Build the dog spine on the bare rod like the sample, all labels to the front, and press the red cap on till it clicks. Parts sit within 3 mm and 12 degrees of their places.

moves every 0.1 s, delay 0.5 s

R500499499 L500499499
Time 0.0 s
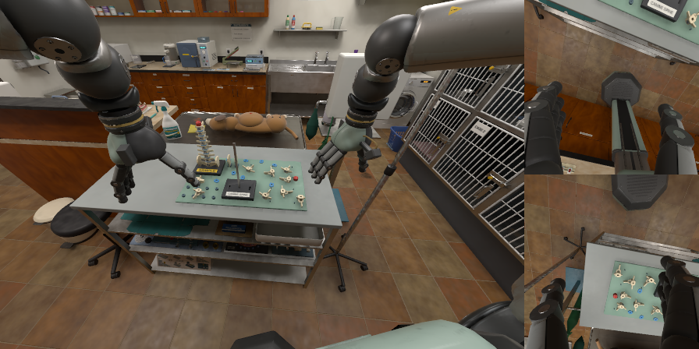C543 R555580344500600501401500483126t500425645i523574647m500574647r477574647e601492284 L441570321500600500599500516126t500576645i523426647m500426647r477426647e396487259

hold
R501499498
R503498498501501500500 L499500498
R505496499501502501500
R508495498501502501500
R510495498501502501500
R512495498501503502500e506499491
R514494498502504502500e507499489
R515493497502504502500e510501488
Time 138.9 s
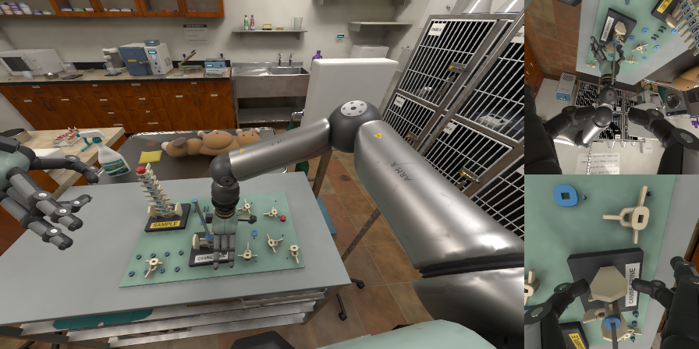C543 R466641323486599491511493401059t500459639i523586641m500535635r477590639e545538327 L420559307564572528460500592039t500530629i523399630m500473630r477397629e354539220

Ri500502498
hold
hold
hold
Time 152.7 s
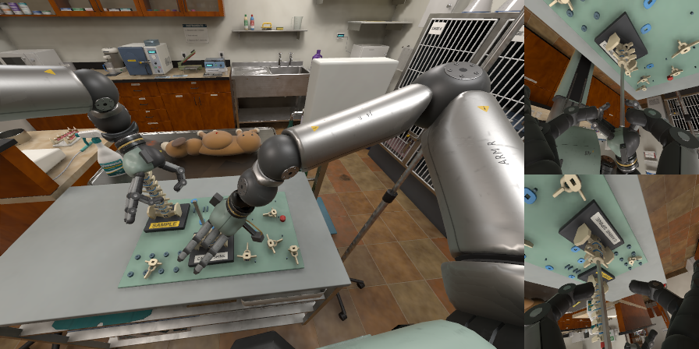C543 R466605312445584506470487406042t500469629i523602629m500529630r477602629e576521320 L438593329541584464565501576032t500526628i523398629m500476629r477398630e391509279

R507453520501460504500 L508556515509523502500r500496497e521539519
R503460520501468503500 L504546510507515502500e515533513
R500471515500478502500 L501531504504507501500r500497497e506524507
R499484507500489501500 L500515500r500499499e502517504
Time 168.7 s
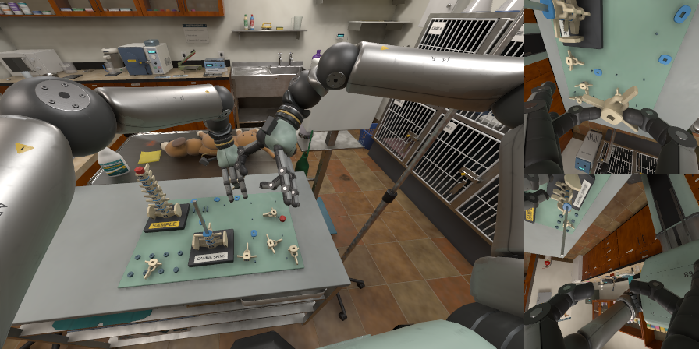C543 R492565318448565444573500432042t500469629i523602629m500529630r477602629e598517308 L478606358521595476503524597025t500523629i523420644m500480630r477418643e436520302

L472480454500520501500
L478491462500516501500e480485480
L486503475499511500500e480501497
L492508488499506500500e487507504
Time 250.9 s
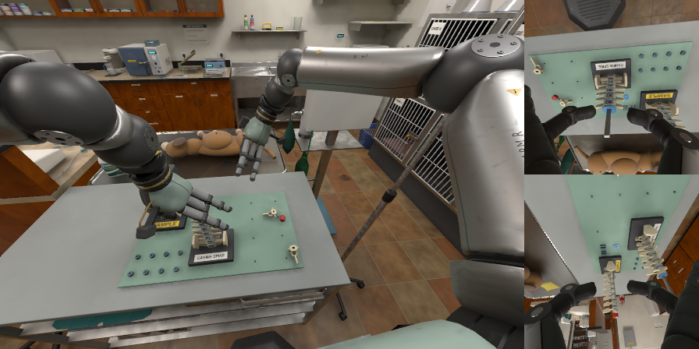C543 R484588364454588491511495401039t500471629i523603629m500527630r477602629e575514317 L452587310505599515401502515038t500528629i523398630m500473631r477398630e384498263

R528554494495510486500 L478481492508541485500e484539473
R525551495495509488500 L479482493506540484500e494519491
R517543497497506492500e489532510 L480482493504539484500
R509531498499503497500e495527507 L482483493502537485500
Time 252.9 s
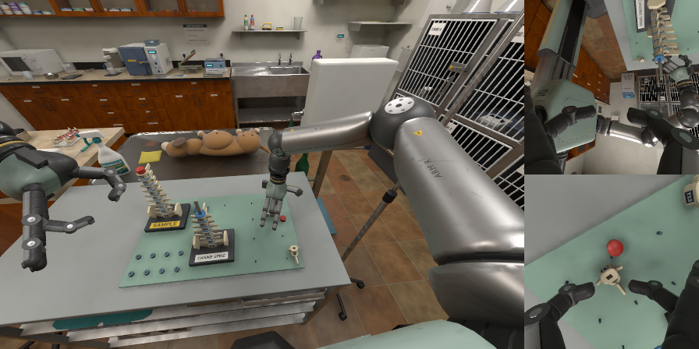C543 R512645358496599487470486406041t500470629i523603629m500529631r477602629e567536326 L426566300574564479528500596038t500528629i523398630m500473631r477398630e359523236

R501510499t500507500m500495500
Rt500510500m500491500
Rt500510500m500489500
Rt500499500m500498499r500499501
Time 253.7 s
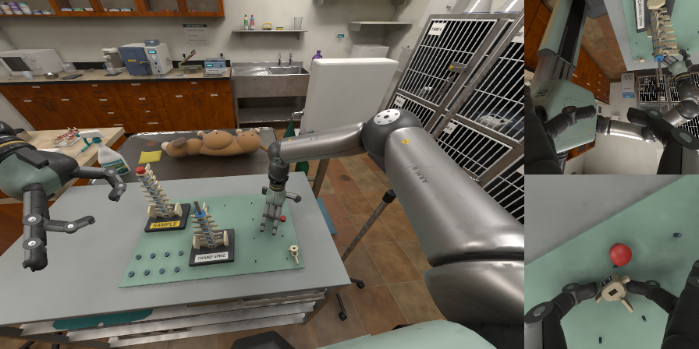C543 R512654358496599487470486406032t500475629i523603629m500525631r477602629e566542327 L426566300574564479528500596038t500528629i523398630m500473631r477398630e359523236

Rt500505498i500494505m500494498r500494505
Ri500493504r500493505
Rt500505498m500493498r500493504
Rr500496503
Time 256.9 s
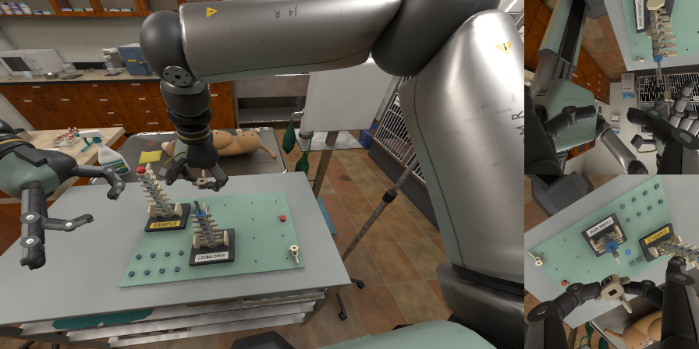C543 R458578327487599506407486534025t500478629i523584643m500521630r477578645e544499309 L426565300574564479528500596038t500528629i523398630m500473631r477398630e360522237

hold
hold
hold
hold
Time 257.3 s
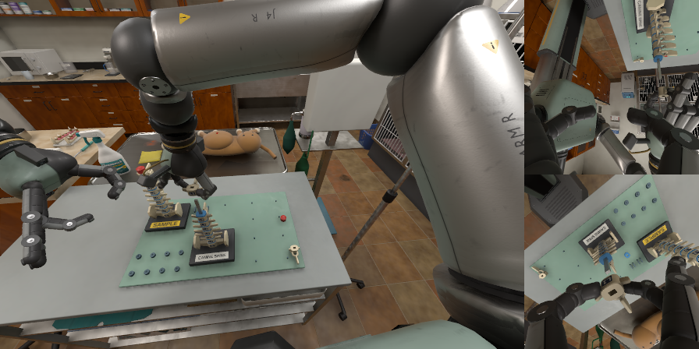C543 R455580324488599506410486542025t500478629i523584643m500521630r477578645e538498307 L426565300574564479528500596038t500528629i523398630m500473631r477398630e360522237

L502499499
hold
L501499498
hold
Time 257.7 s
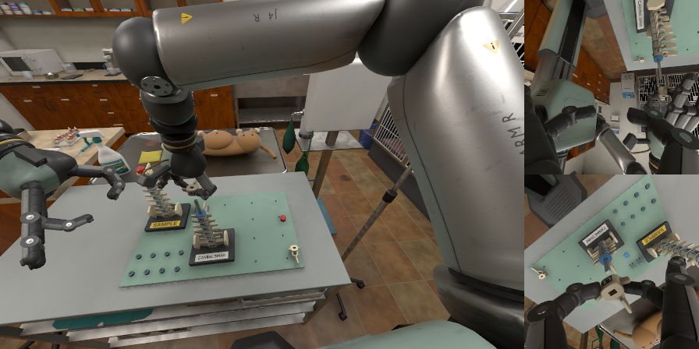C543 R454580324487599506411486542025t500478629i523584643m500521630r477578645e539498307 L426565300574564479528500596038t500528629i523398630m500473631r477398630e360522237

hold
R501506497499498497500
R500513496499496494500
R500513497500497496500
R501509498
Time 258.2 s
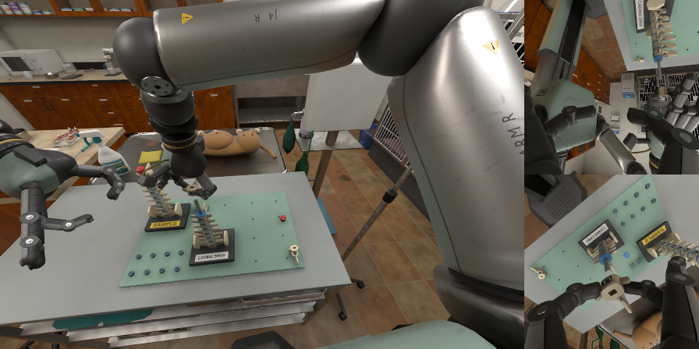C543 R455580324487599506411486542025t500478629i523584643m500521630r477578645e539498307 L426565300574564479528500596038t500528629i523398630m500473631r477398630e360522237

R502508499
R503508499
R502505499
hold
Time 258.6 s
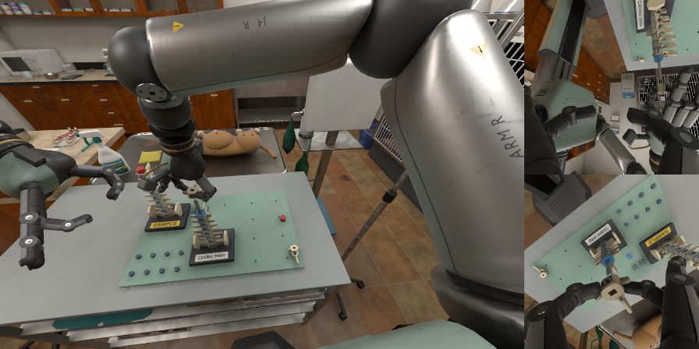C543 R454583323491600505409490540025t500478629i523584643m500521630r477578645e535499307 L425565300574564479528500596038t500528629i523398630m500473631r477398630e360522237

hold
hold
R502512499
R502525499t500504498m500494499
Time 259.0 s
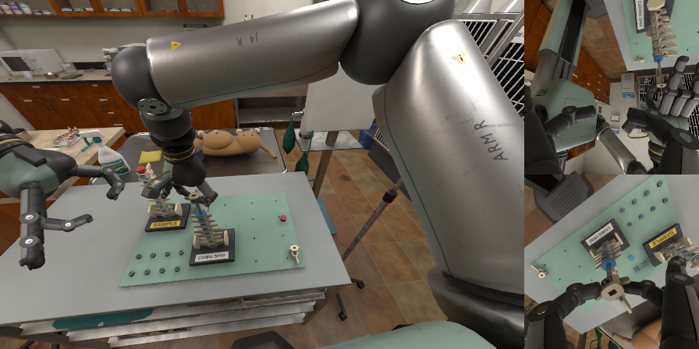C543 R454588323492600505408491539025t500478629i523584643m500521630r477578645e534501308 L426565300574564479528500596038t500528629i523398630m500473631r477398630e360522237

R501529500m500495499e494514508
R501526499t500503498i500504497m500496499e494511505
R502515499500500500500t500501499i500502499m500499499e496508504
Rt500499500i500501500m500500499
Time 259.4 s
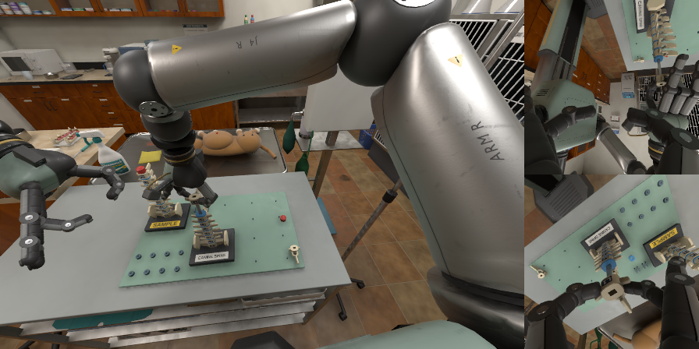C543 R454588323492600505408491539025t500478629i523584643m500521630r477578645e534501308 L425565300574564479528500596038t500528629i523398630m500473631r477398630e360522237

Rm500500499
Rt500499500m500501500
Rt500499500m500501500
Rt500496500i500503498m500503500r500504498
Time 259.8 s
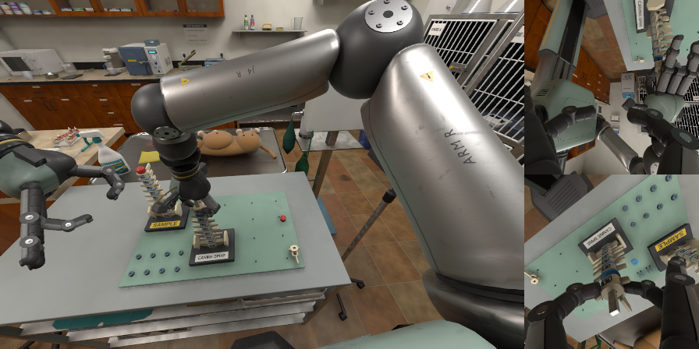C543 R454600323492600505408491539025t500478629i523583643m500521631r477578645e533506312 L425565300574564479528500596038t500528629i523398630m500473631r477398630e360522237

Rt500492500i500508495m500508500r500511494 L502499499
Rt500492500i500513491m500507500r500514492
Rt500495500i500513491m500504500r500514492
Ri500510492r500512492
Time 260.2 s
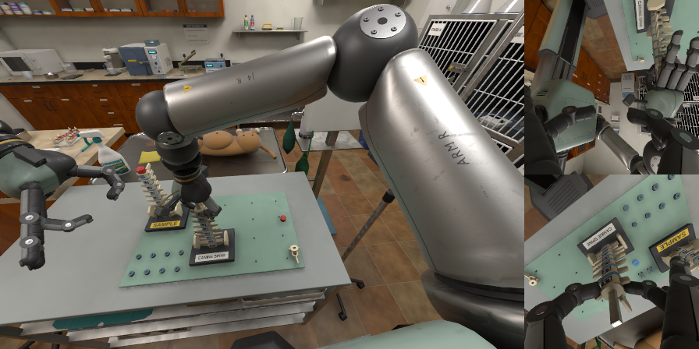C543 R454601323493600505408491539027t500477629i523584643m500522630r477578645e533507312 L425565300574564479528500596038t500528629i523398630m500473631r477398630e360522237

Ri500507494r500510493
Ri500504497r500508494
Ri500504496
Ri500504496
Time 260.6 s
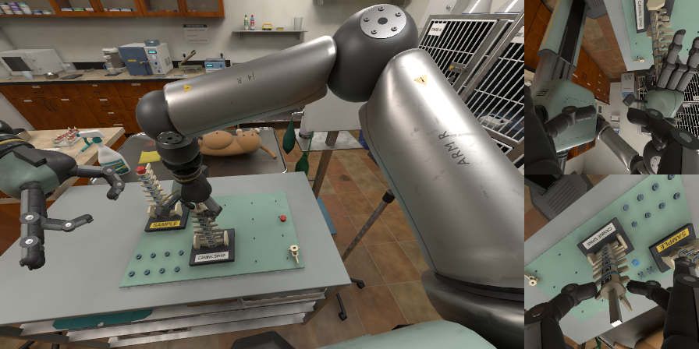C543 R454601323493600505408491539038t500472629i523591639m500528631r477586641e533507312 L426565300574564479528500596038t500528629i523398630m500473631r477398630e360522237

Ri500503497r500501499
hold
R501498497 L500501500500499500500
R497491490 L490510507500490503500
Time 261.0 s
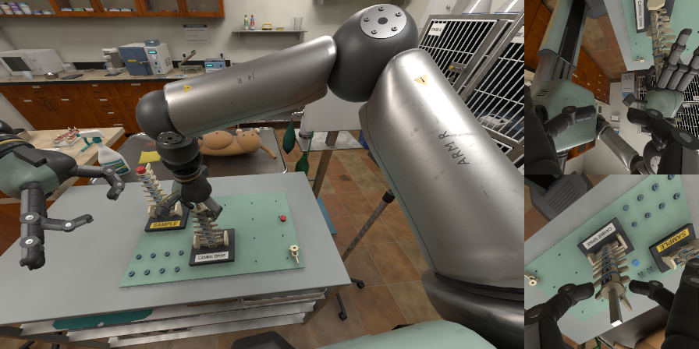C543 R454601323493600505408491539042t500469628i523599633m500529631r477600632e533507312 L426565300574564479528500596038t500528629i523398630m500473631r477398630e360522237

R494482482501498500500r500502498 L478520514500479507500
R496474480503490498500 L468529519500469511500
R500469483506481497500 L463536524499462513500t500498500m500502500
R506470493509471498500 L467541529497458514500m500503499
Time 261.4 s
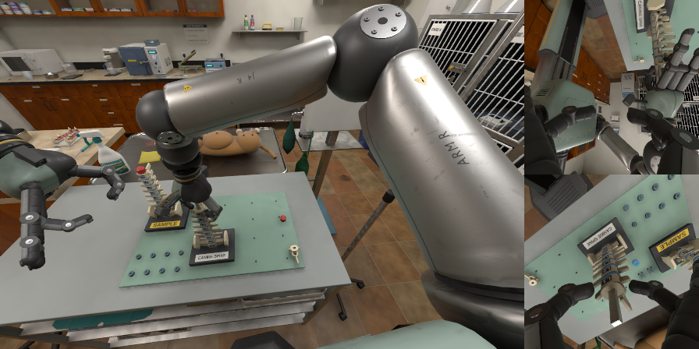C543 R454601323493600505408491539042t500469628i523602629m500529631r477601630e533507312 L426565300574564479528500596038t500528629i523398630m500473631r477398630e360522237

R513475504511464498500e514474482 L475545533494457515500t500499500m500502500
R515481514513460499500e521478487 L486550537491455514500t500498500m500503499
R513486520513460502500e528486495 L497552537489455513500t500496499i500505504m500507498r500503502
R511491523512459504500e535494502 L508554537487456511500t500499500i500499500m500500501r500500499
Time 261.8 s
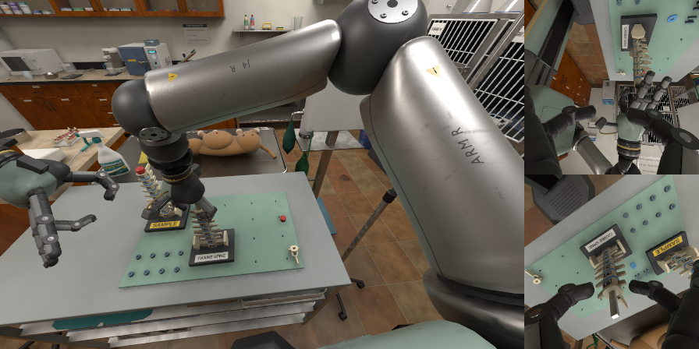C543 R452594317493600506406492533042t500469629i523602629m500529631r477601631e531503308 L416574307570571500499501600038t500528629i523398630m500473631r477398630e356531229

R510494526511458505500e540500508 L518555536486457509500m500498500r500499499
R508497528510458507500e544508513 L526551534485461507500m500496501
R507498530509458510500e547516516 L534550532484463505500t500501500
R506496531508458511500 L544544529485467502500t500501500
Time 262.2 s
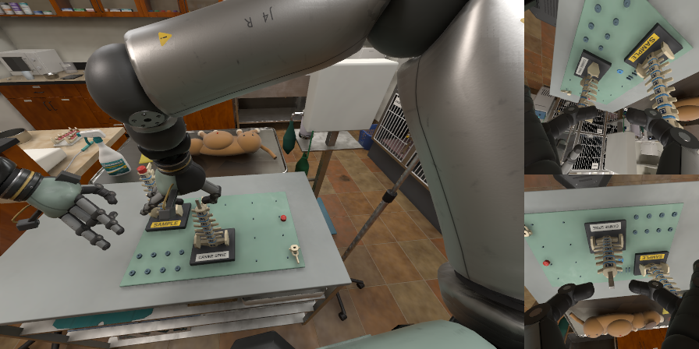C543 R456583319489598520402493481042t500469629i523602629m500529631r477601631e538492302 L404594322544585531439503579034t500527629i523398630m500475630r477398630e355538228

R504492532506458513500 L551538525486472500500
R501489534504459514500 L552532520487478498500
R498484535503459515500e509527517 L548530515489482498500
R494479536501461515500e490524517 L533527509493489498500
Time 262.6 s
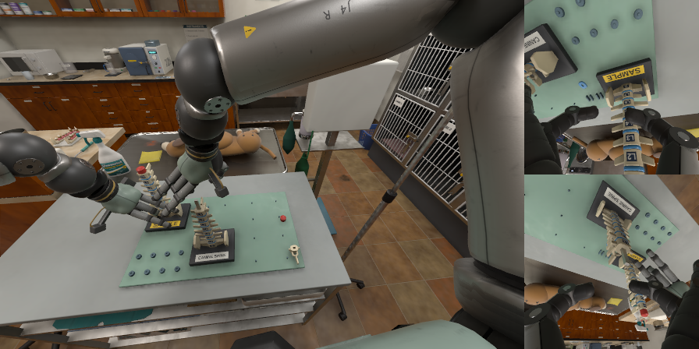C543 R459580330468592523433495426042t500469629i523602629m500529631r477601631e555492304 L409618338511595528404504526032t500526629i523398630m500476630r477398629e364528256

R491476535499464515500e471524519 L518524504496494498500
R490478529498471512500 L507516501
R491482522497477509500
R495488511498486506500
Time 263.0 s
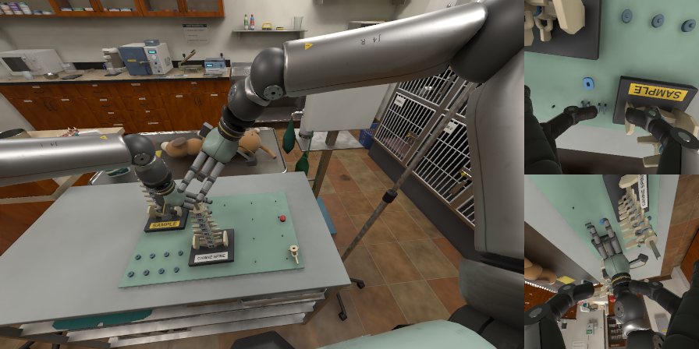C543 R459577344443582503489496401042t500469629i523602629m500529631r477601631e571502310 L428635348502600509402504483034t500526629i523398629m500475630r477397629e386532287

R499495502499495502500 L500498498500500500500
hold
hold
hold
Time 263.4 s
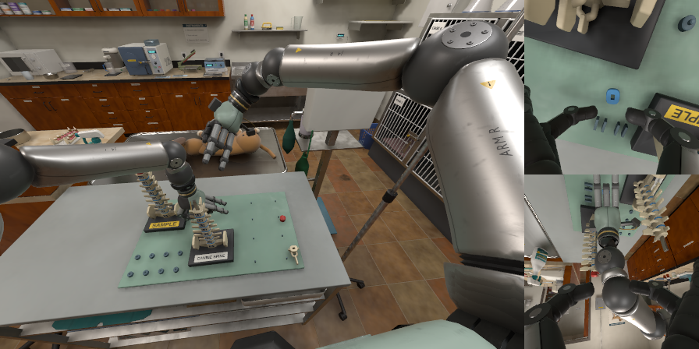C543 R456568359434568470541499409042t500469629i523602629m500529631r477601631e562511317 L439646351504600501404504471034t500526629i523398629m500475630r477397629e396540296

L500500500
hold
R499500498
R499499498
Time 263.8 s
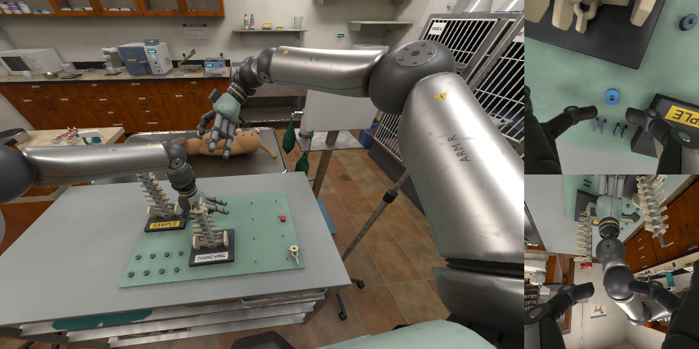C543 R455565362435565459553500415042t500469629i523602629m500529631r477601631e555515320 L439646351504600501404504471034t500526629i523398629m500475630r477397629e397540296

hold
hold
L501508498500501500500
L501518497
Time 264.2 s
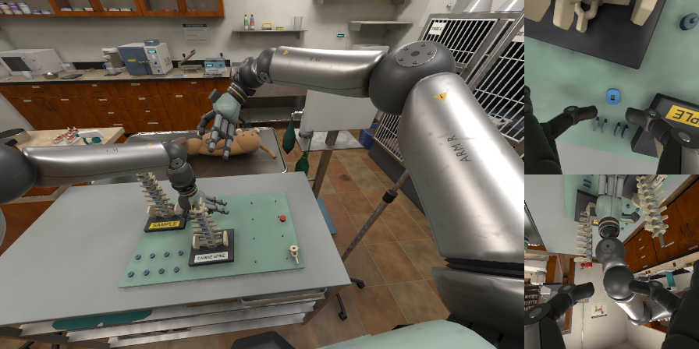C543 R455565362435564460553499415042t500469629i523602629m500529631r477601631e555515320 L439646351504600501404504471034t500526629i523398629m500475630r477397629e397540296

L501521497500501500500
L500518498t500498500m500501500
L500510499t500495500m500505500
hold
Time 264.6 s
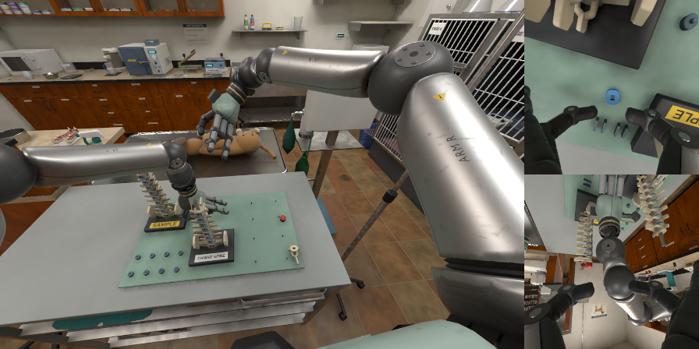C543 R455565362435564460552499415042t500469629i523602629m500529631r477601631e555516320 L439646351504600501404504471034t500526629i523398629m500475630r477397629e397540296

Lm500505500
Lm500505500
Lt500498500m500505500
Lt500497500m500505500
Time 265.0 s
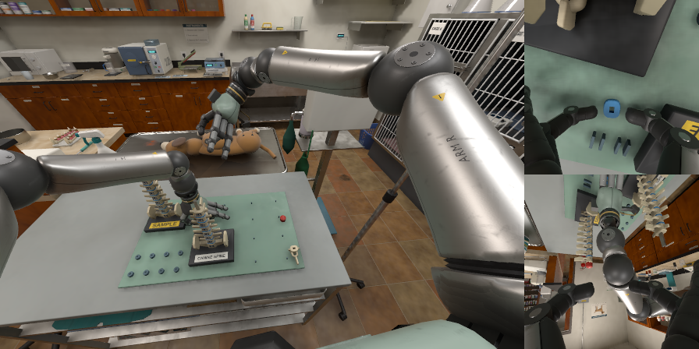C543 R455565362435564460552499415042t500469629i523602629m500529631r477601631e555516320 L439654350504600501404504472033t500526629i523398629m500475630r477397629e397545297

Lm500505500
Lt500496500m500505500
Lt500501500m500501500
Lt500499499i500502502m500503498r500502502
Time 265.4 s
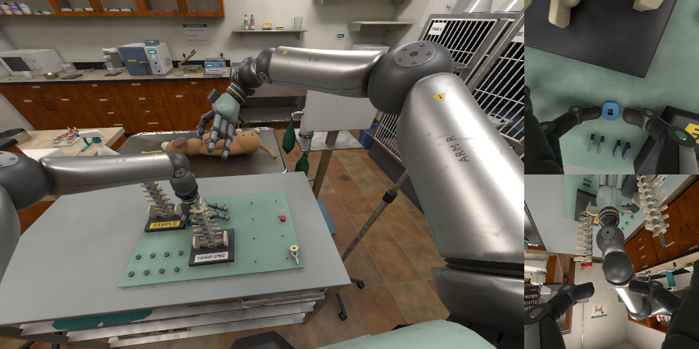C543 R455565362435565460552500415042t500469629i523602629m500529631r477601631e555516320 L438655350504600501404504472024t500523628i523398629m500480630r477397629e398546297

Lt500498499i500505505m500504497r500506505
Li500506505
Lt500496499i500506505m500505498r500506505
Li500506505m500504499r500506505
Li500507505r500506505
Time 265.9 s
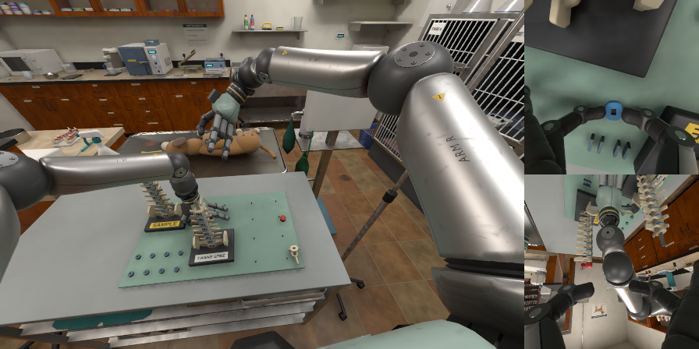C543 R455565362435564460552499415042t500469629i523602629m500529631r477601631e555516320 L439655350504600501404504472018t500522629i523398629m500485631r477397629e398545297

Lr500506504
L501498498
R500499500 L499486498t500496499i500505503r500503502
R500499501 L496472497500501501500i500506504m500505498r500505503
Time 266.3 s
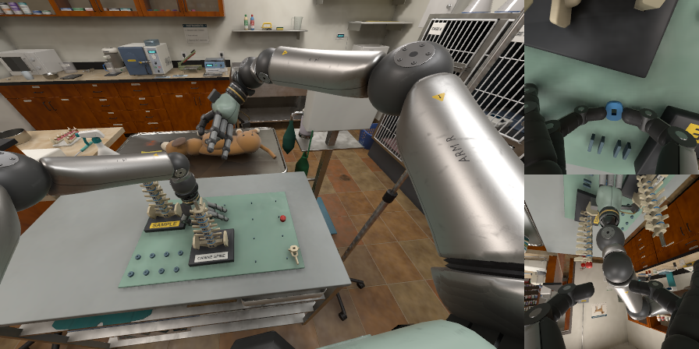C543 R455565362435564460552499415042t500469629i523602629m500529631r477601631e555516320 L439655350504600501404504472017t500521628i523404634m500486629r477403634e398546297

R500499500 L488461495502504501500i500505503r500505503e490474490
L478458491503508501500
L469455489503511501500i500503501r500504502
L463455487503513501500i500503501r500504502
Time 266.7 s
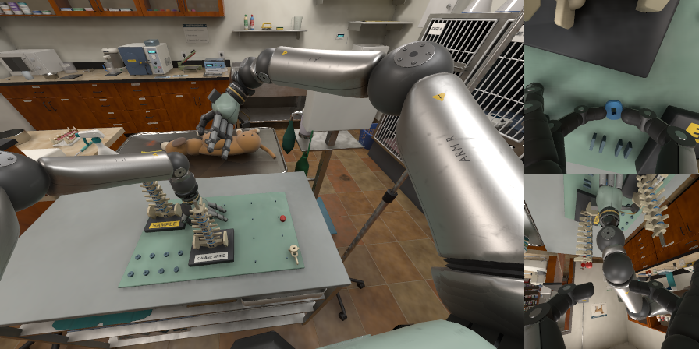C543 R455565363435564460552500415042t500469629i523602629m500529631r477601631e555516320 L439654350504600501404504472017t500521628i523408638m500486630r477408638e397545297

L462454485504515500500
L466453482504518500500i500502501r500503502e475476464
L475449478503524500500e482473465
L488447474501530500500
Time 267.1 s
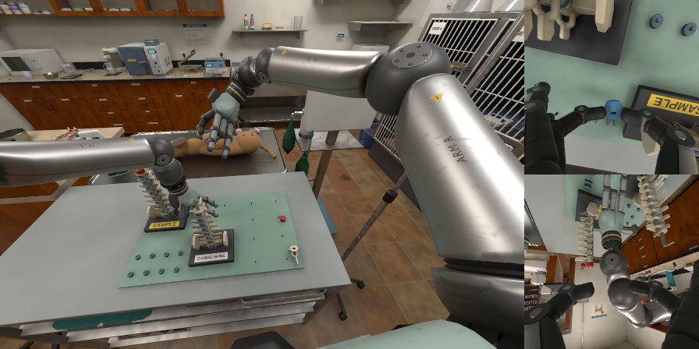C543 R455565363435564460553499415042t500469629i523602629m500529631r477601631e554516320 L432637348503600504402504481016t500520629i523414641m500486630r477413641e391535291

L507450472499535501500
L523453472498539502500
L537456475497541502500e518470499
L546463479497540502500e530464506
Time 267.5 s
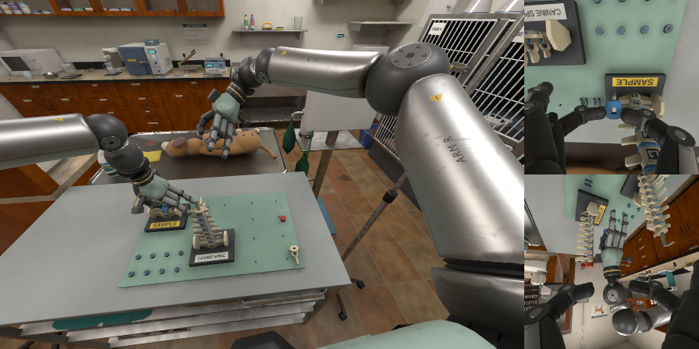C543 R455565363435564460553499415042t500469629i523602629m500529631r477601631e555516320 L416617342505599509400504507016t500520629i523417642m500486630r477417643e378524276

L553469485497539503500e539462511
L556474489498536503500e543468516
L555480492498533503500e542476518
L550487494499530502500e540483518
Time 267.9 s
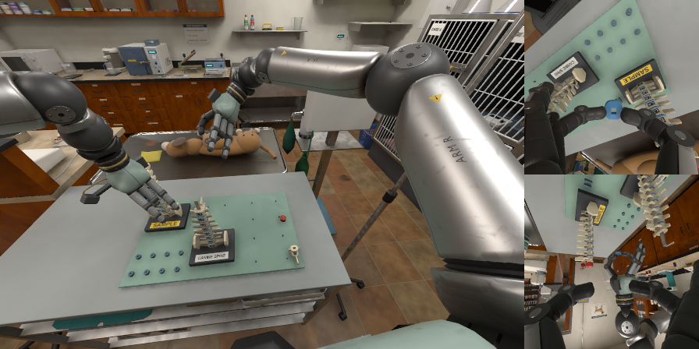C543 R455565363435565460553499415042t500469629i523602629m500529631r477601631e555516320 L420596330507600505419503558016t500520629i523418643m500486630r477418643e375513264

L536499496499521501500
L520509497499511501500
L508508498500505500500
hold
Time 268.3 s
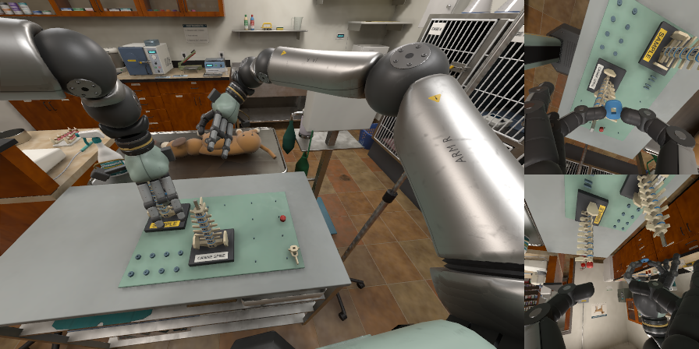C543 R455565363435564459553499415042t500469629i523602629m500529631r477601631e554516320 L442583324504600499463503593016t500520629i523418643m500486630r477418643e389498267

hold
hold
hold
hold
